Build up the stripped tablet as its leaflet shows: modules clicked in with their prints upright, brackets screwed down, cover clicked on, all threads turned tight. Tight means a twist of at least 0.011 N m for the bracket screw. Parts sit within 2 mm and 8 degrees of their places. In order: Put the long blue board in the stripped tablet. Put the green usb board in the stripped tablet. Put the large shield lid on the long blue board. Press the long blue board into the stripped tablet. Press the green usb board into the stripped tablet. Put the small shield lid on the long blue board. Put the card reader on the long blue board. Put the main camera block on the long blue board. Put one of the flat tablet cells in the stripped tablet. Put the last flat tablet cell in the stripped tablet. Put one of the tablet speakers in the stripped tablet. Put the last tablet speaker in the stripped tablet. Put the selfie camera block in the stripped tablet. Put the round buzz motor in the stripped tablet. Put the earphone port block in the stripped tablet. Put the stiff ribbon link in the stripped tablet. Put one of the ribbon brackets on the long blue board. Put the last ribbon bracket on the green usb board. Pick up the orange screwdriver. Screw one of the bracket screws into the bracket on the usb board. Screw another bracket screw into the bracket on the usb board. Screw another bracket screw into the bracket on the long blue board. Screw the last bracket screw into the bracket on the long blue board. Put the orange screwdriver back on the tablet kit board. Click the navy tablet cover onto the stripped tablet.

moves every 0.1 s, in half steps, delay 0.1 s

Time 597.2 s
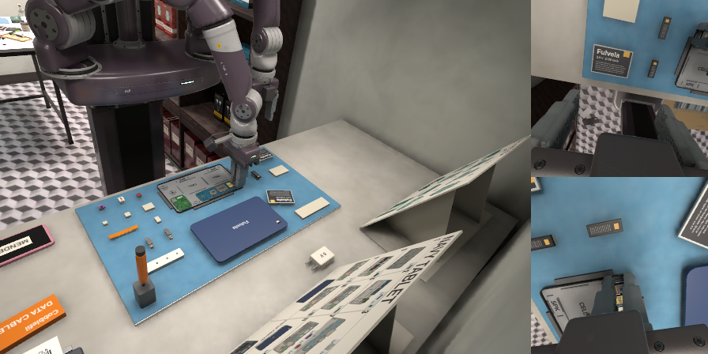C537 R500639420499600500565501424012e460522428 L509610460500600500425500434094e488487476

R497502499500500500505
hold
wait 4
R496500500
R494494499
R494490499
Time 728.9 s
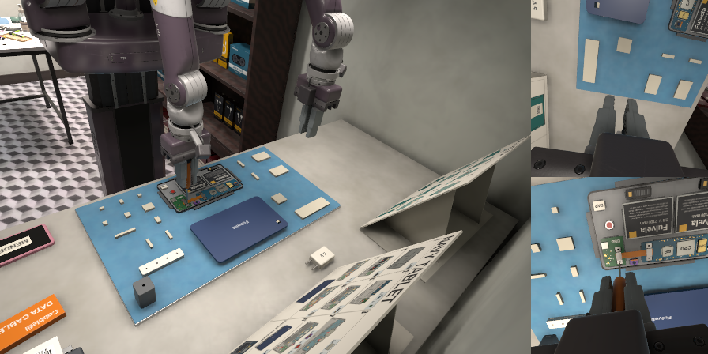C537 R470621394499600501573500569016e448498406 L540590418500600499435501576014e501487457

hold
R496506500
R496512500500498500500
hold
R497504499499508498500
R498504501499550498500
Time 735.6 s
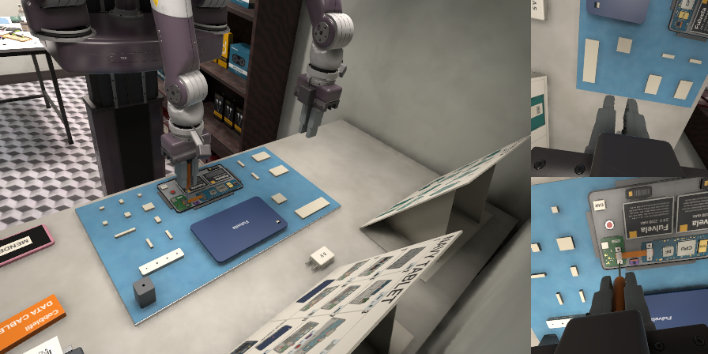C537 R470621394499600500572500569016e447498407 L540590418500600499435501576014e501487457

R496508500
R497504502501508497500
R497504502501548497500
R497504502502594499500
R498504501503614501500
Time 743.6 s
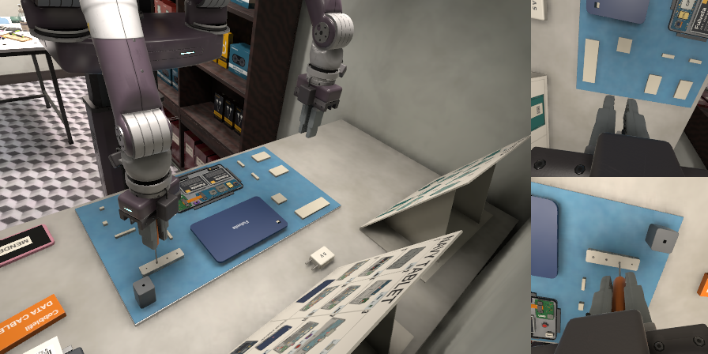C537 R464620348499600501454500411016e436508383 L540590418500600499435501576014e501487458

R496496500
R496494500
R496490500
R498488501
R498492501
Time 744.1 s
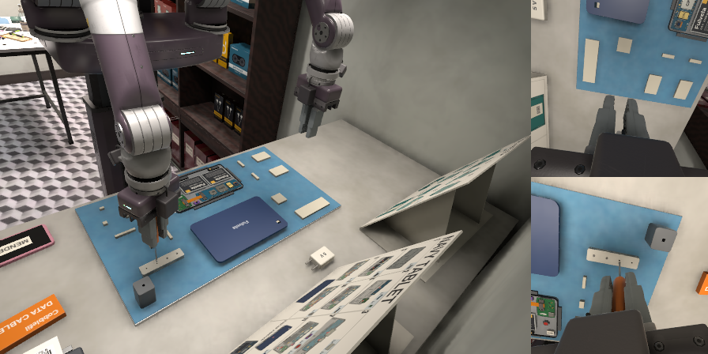C537 R464619348499600501454500411016e436506383 L540590418500600499435501576014e501487458

hold
R496500500
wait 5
R495500503
hold
hold
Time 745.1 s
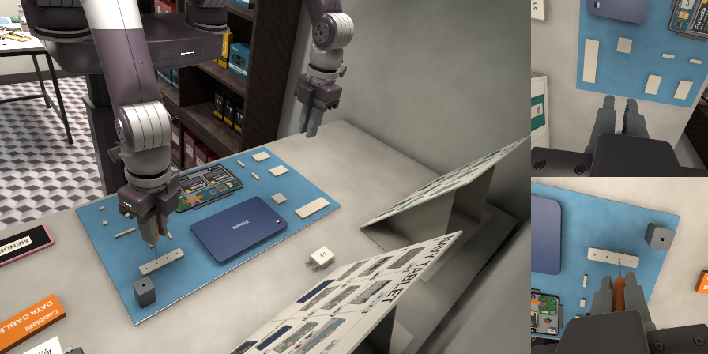C537 R464618348499600501454500411016e436506383 L540590418500600499435501576014e501487458

hold
R496496517500472500500
R498492534498444501500
R500492548497424499500
R499498558500410500500
R498500563500402500500
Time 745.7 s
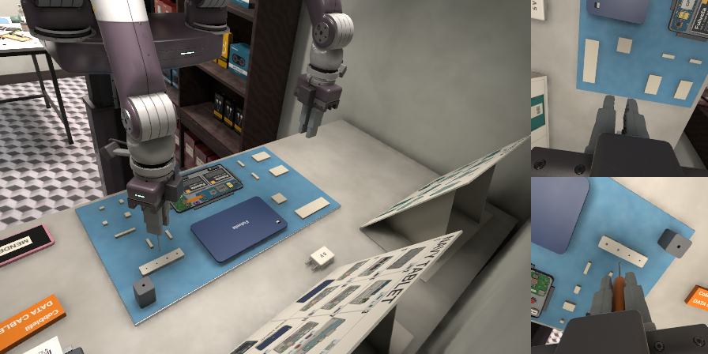C537 R465616354499600499489499401016e437502387 L540590418500600500435501576014e501487458

R498500563500400500500
R499500560503400501500
R499502560503400501500
R500502562500402500500
R500500562500402500500
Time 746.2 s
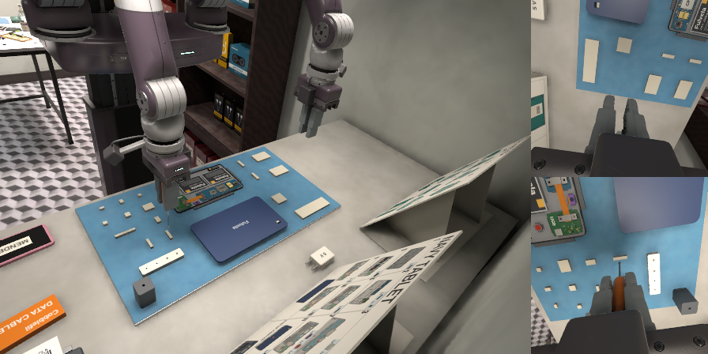C537 R465617371500600500574500433016e439497395 L540590418500600500435501576014e501487457

R497500562500400500500
R499500560502402499500
R499500560503402501500
R499500560501402502500
R498506556500406500500
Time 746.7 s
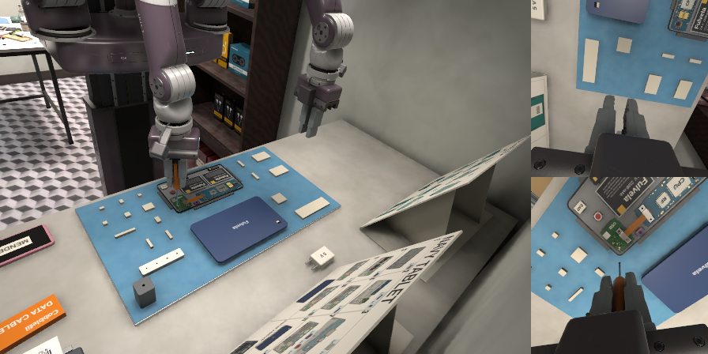C537 R466616388500600500598500521016e442494404 L540590418500600499435501576014e501487457

R499512546502420499500
R499518527502454499500
R496520512500484500500
R495514503
hold
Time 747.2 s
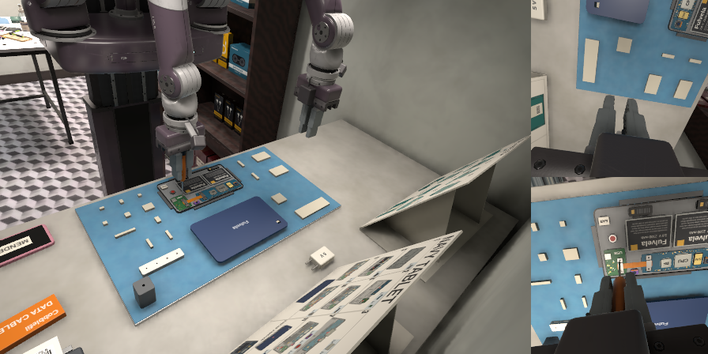C537 R466620398499600500570500571016e446496409 L540590418501600499435501576014e501487457

hold
hold
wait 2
R499500498
hold
hold
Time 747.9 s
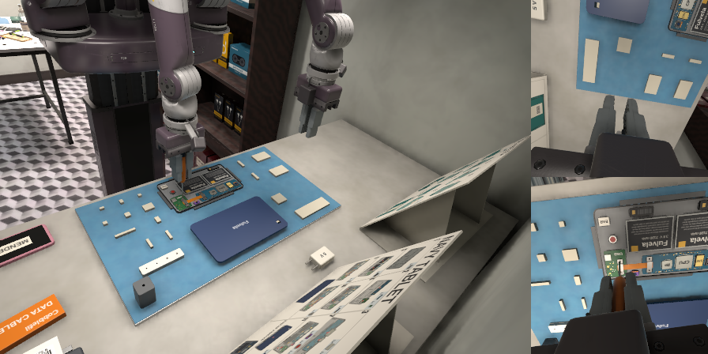C537 R467620398499600500570500571016e446496409 L540590418500600499435501576014e501487457

R496500500
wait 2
R496502500502496499500
R496502500502490499500
R496502500
R496504500
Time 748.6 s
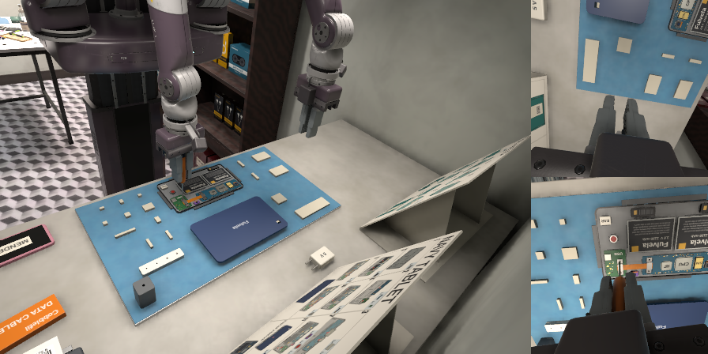C537 R466621398500600501567500574016e446496409 L540590418500600499435501576014e501487457

hold
R497504499
hold
hold
hold
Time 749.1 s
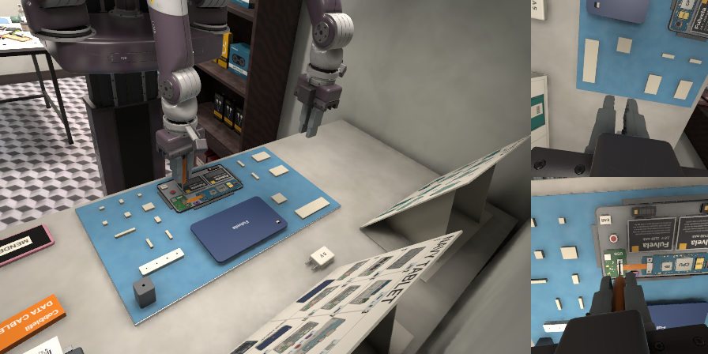C537 R467621398500600501567500574016e446497409 L540590418501600499435501576014e501487457

hold
hold
hold
hold
R495500503
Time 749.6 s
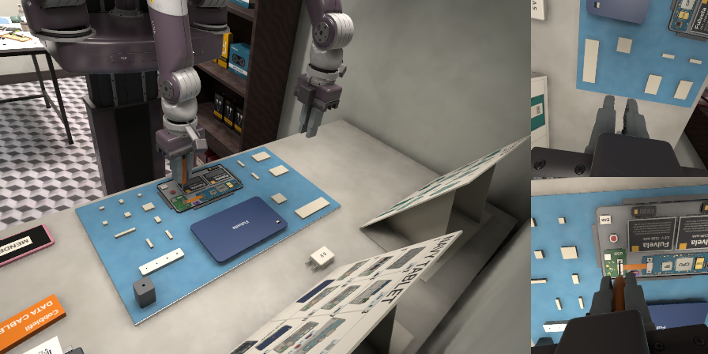C537 R467621398500600501567500574016e446497408 L540590418500600499435501576014e501487457

R495498503
hold
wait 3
R496502500
R496504500
hold
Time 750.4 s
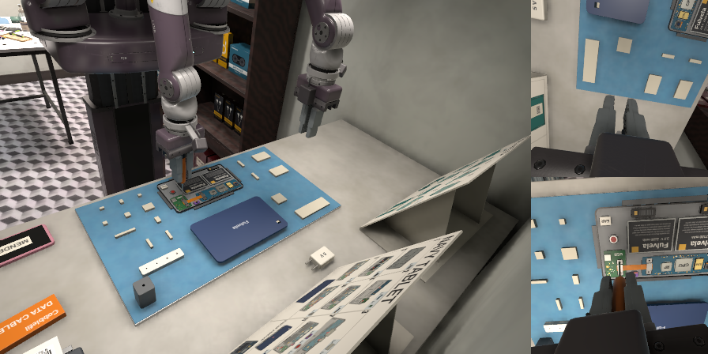C537 R466621398500600501567500574016e446497409 L540590418500600499435501576014e501487457

hold
hold
hold
hold
R497500499
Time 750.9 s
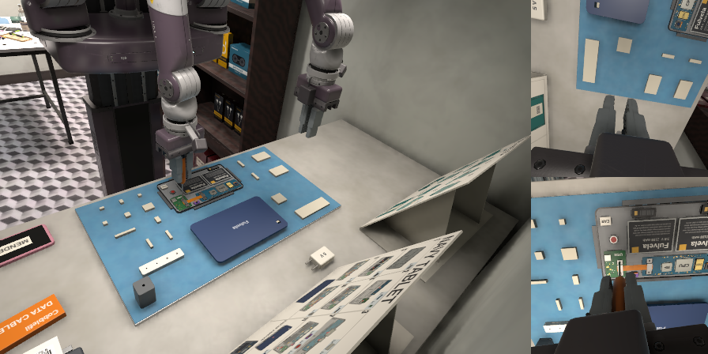C537 R466621398500600501567500574016e446497409 L540590418500600499435501576014e501487457

R497498499
hold
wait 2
R497502502
hold
R497502499
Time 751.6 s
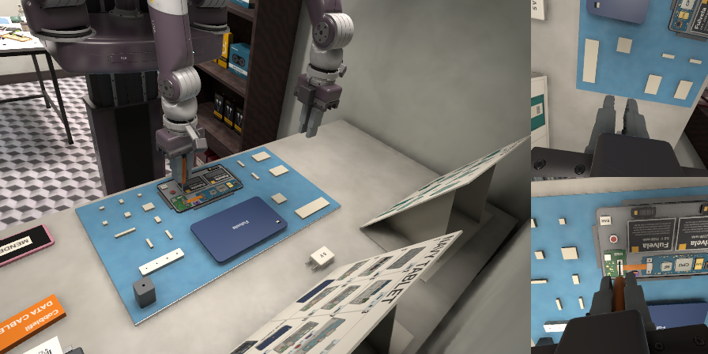C537 R467621398500600501567500574016e446497409 L540590418501600499435501576014e501487457

R497502499
R496504500
hold
hold
hold
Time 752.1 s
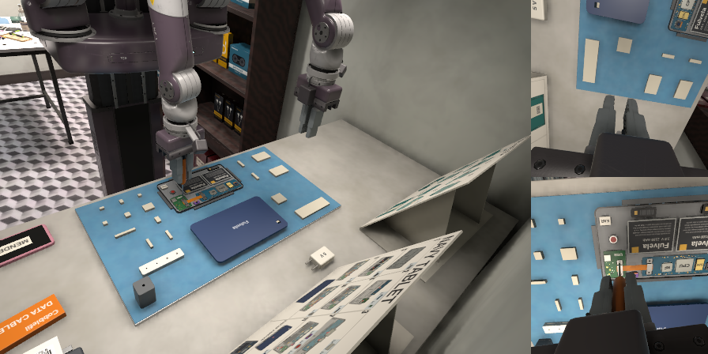C537 R467622398500600501567500574016e446497409 L540590418500600499435501576014e501487457

R496502500
R496504500500508500500
R496504500500550500500
R496504500500594500500
R497504499500614500500
R497504499500618500500
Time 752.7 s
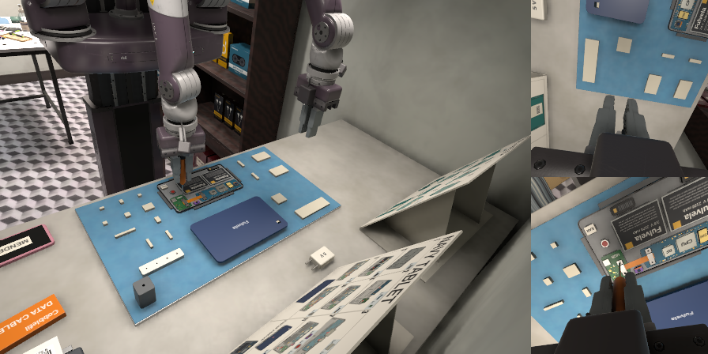C537 R467622398500600501594500535016e447497408 L540590418500600499435501576014e501487457

R498504501500620500500
R498504501500618500500
R497504499500618500500
R497504499500620500500
R497504499500620500500
